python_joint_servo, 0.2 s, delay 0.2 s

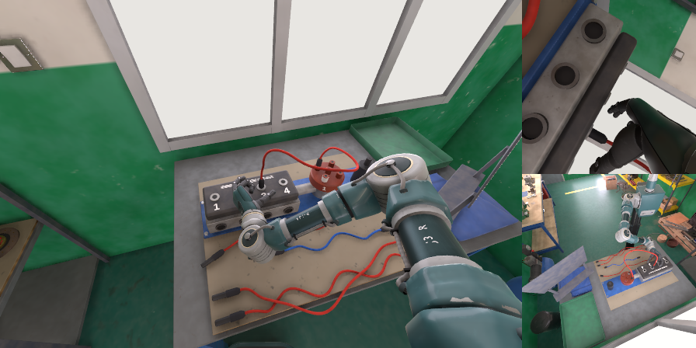R joints 77 20 -124 111 -19 -88 36, 550 9 160, 87 -46 -20, 47 88 0, 94, tips 15 -8 124, 24 101 126, 6 101 126, -10 41 66, -21 39 60. Torso joints 781. Base. Camera 133 -3 681, 67 0 -74, -1 -100 0
arm.servo_j([1.349, 0.350, -2.159, 1.945, -0.333, -1.539, 0.631])
arm.gripper.move(0.094)
arm.move_thumb(0.015, -0.008, 0.124)
arm.move_index(0.024, 0.101, 0.126)
arm.move_middle(0.006, 0.101, 0.126)
arm.move_ring(-0.010, 0.041, 0.066)
arm.move_little(-0.021, 0.039, 0.060)
torso.move(0.781)
base.move(0.000, 0.000, 0.000)

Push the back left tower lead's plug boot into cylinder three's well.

arm.servo_j([1.405, 0.392, -2.101, 2.138, -0.226, -1.610, 0.589])
arm.gripper.move(0.093)
arm.move_thumb(0.015, -0.008, 0.125)
arm.move_index(0.024, 0.102, 0.125)
arm.move_ring(-0.010, 0.040, 0.065)
